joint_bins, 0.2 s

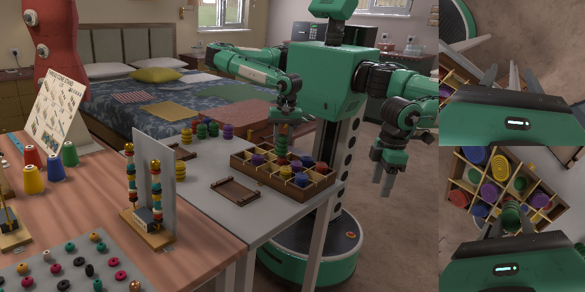R joints 97 4 -96 100 96 -84 47, 453 114 142, -1 -1 -100, 75 -66 0, 36. L joints 91 82 -89 109 91 -92 -19, 486 496 150, 0 0 -100, 72 69 0, 63. Torso joints 545. Base. Camera 1320 802 591, -58 -70 -41, -78 63 4

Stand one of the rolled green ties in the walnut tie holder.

127 104 130 106 129 127 130 83 128 128 128 128 128 128 128 145 128 128 128 128
